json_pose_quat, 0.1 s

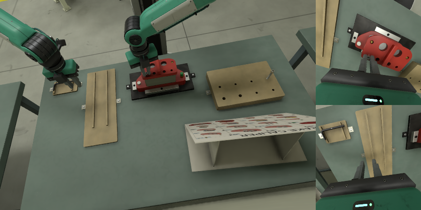R 410 -419 953, 0 0 -100, 13 99 0, 24. L 434 -120 934, 2 -1 -100, -10 99 -1, 11. Base. Camera 918 -126 1541, -46 2 -89, 25 96 -11
{"right": {"position": [0.410, -0.419, 0.953], "rotation": [0.001, 0.064, 0.998, 0.001], "gripper": 0.024}, "left": {"position": [0.434, -0.120, 0.934], "rotation": [0.010, -0.052, 0.999, -0.006], "gripper": 0.011}, "base": [0.000, 0.000, 0.000]}

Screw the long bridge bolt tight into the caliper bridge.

{"right": {"position": [0.410, -0.418, 0.953]}, "left": {"position": [0.431, -0.120, 0.935], "rotation": [0.006, 0.191, 0.982, -0.002], "gripper": 0.000}}
